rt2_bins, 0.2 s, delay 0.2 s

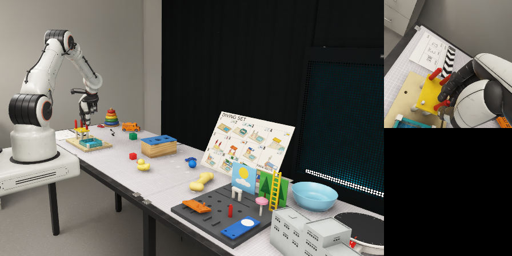R 522 557 135, 2 -3 -100, 18 98 -3, 3, tips 21 52 176, 34 79 178, 9 75 178, -14 59 85, -31 57 77. Base. Camera -280 -1204 587, 67 70 -25, 73 -68 3

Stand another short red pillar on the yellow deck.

0 128 128 128 128 128 128 242 128 127 128 128 129 128 128 129 128 128 128 128 128 128 127 128 128 128
